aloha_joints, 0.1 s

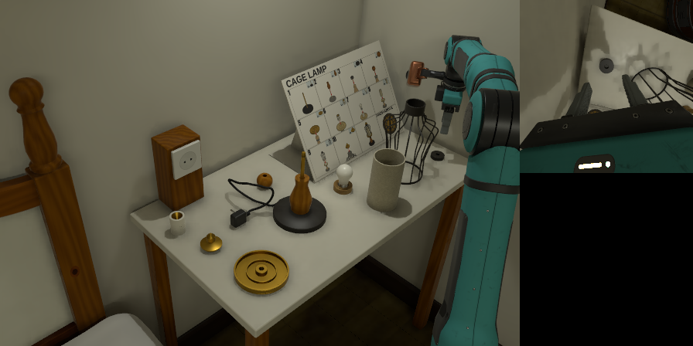R joints 54 21 84 0 75 -84, 532 -643 117, 0 0 -100, -50 87 0, 55. Camera -117 668 938, 60 -54 -59, -67 -74 1
[0.939, 0.361, 1.466, 0.000, 1.311, -1.458, 0.50]

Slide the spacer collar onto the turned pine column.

[0.939, 0.380, 1.541, 0.001, 1.216, -1.457, 0.50]
